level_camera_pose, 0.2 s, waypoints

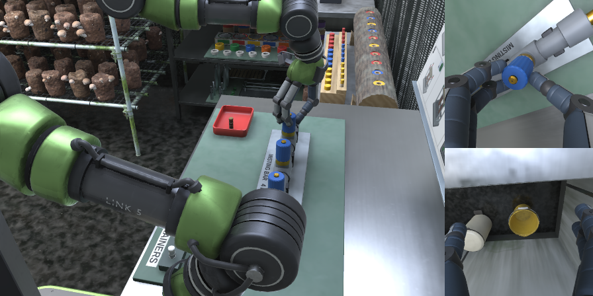R -41 530 293, 0 100 0, 98 0 -21, 126, tips 0 -75 146, 12 74 147, -12 74 147. L 137 503 811, -25 95 -16, 80 30 52, 22, tips 0 20 144, 12 -22 148, -12 -15 145. Base. Camera 617, -2 58 81, 100 4 0
R490633323500600500598500479126t500500500i500500500m500500500 L534626453475595484580530552022t500500500i500500500m500500500 B500500500

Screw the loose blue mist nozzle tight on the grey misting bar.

R490632323500600500598500479126 L534624453474595484580531551027t500503500i500497499m500495500
